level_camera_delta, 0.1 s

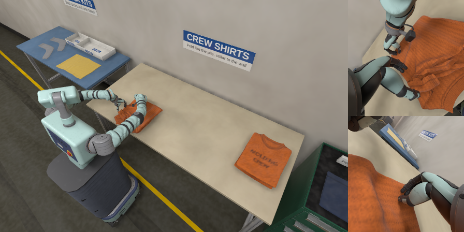R -369 1281 1240, -11 97 23, -42 -26 87, 8, tips 13 29 104, 17 50 106, 3 49 105. L -471 1217 1100, -14 98 -17, -60 -22 -77, 63, tips 13 -1 104, 18 -78 105, 3 -77 105. Base. Camera 1317, -2 77 64, 100 3 0

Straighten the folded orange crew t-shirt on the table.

R500515501500500500501t500499500i500500500m500500500 L499501508500500500501t500500500i500500500 B500500500
